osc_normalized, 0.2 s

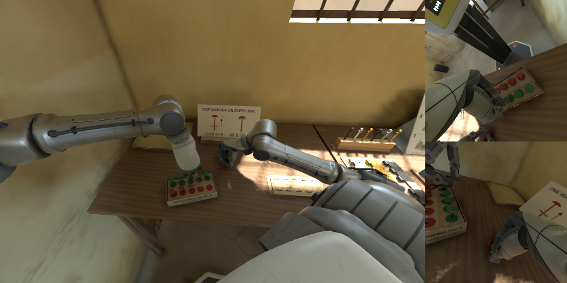R 455 -342 840, -6 23 -97, 96 27 0, 0, tips 19 45 122, 19 57 123, 7 48 70, -11 46 61. L 449 -182 934, 30 -30 -91, 92 -17 36, 3, tips 17 -38 134, 25 -59 135, 7 -56 135, -11 -47 60. Base. Head -34 43. Camera 123 -50 1387, 60 -41 -68, -57 -82 0

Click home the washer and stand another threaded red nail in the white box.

[0.000, 0.000, 0.000, 0.000, 0.000, 0.000, 1.00, 0.000, -0.007, 0.006, 0.000, 0.006, 0.005, 0.000, 0.000, 0.000, 0.000, 0.000, 0.000, -0.003, 0.002, 0.004, -0.005, -0.021, -0.001, 1.00, 0.000, 0.000, 0.000, 0.000, 0.000, 0.000, 0.000, 0.000, 0.000, 0.000, 0.000, 0.000, 0.000, 0.000, 0.000, 0.000, 0.000]
